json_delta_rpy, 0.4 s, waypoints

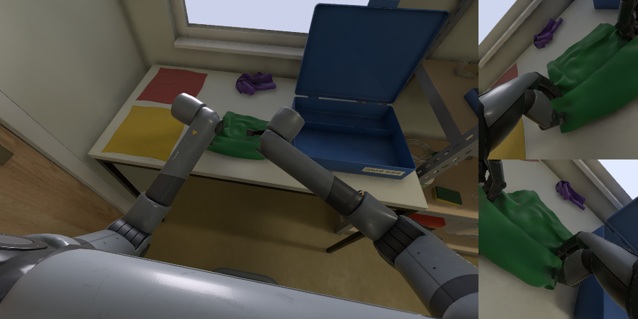R 576 -19 818, -10 -1 -99, 99 7 -10, 20, tips 18 37 121, 26 71 124, 6 75 124, -15 72 121. L 579 194 819, -11 2 -99, -99 6 11, 33, tips 17 -29 123, 26 -77 124, 6 -80 124, -15 -73 121. Base. Head 10 56. Camera 119 12 1396, 55 10 -83, 17 -99 0

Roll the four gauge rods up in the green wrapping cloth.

{"right": {"position": {"x": 0.5, "y": 0.3, "z": -0.6}, "grip": 0.36, "thumb": {"thumb_x": -0.8, "thumb_y": -15.5, "thumb_z": 2.1}, "index": {"index_x": -0.2, "index_y": 1.9, "index_z": 0.7}, "middle": {"middle_x": 0.0, "middle_y": -3.1, "middle_z": 0.9}, "ring": {"ring_x": 0.0, "ring_y": 0.8, "ring_z": 0.0}}, "left": {"position": {"x": -0.3, "y": 0.1, "z": -2.8}, "rotation": {"roll": 0.0, "pitch": 0.0, "yaw": 0.1}, "grip": 0.10, "thumb": {"thumb_x": 0.3, "thumb_y": -4.1, "thumb_z": -1.5}, "index": {"index_x": -0.4, "index_y": 8.7, "index_z": -0.6}, "middle": {"middle_x": 0.0, "middle_y": 8.4, "middle_z": 0.0}, "ring": {"ring_x": 0.0, "ring_y": 2.8, "ring_z": 0.0}}}
